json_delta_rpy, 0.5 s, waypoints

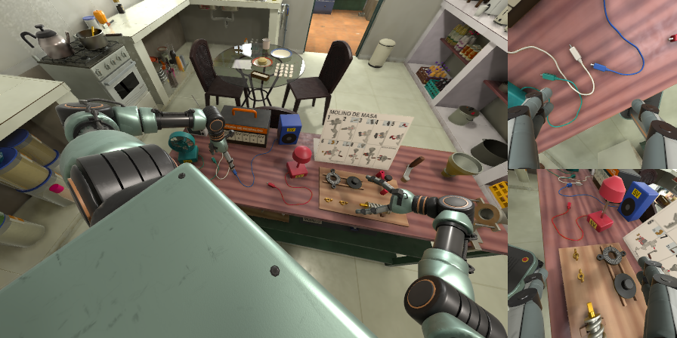R 625 -79 146, 0 77 -64, 92 25 30, 126, tips 0 -75 146, 12 74 147, -12 74 147. L 354 480 141, 0 1 -100, -6 -100 -1, 116, tips 0 67 146, 12 -66 147, -12 -66 147. Base. Camera 106 50 772, 40 38 -83, 68 -73 0

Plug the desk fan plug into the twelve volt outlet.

{"right": {"position": {"x": -0.3, "y": 0.1, "z": -0.2}, "rotation": {"roll": -0.1, "pitch": 0.0, "yaw": 0.0}}, "left": {"position": {"x": -0.1, "y": 21.3, "z": -13.9}, "rotation": {"roll": 3.4, "pitch": 0.9, "yaw": -18.6}, "grip": 0.66, "thumb": {"thumb_x": 0.0, "thumb_y": -13.6, "thumb_z": 0.1}, "index": {"index_x": 0.0, "index_y": 20.9, "index_z": -0.1}, "middle": {"middle_x": 0.0, "middle_y": 20.9, "middle_z": -0.1}}, "base": {"forward": 0.1, "left": -0.2, "turn_left": 0.0}}
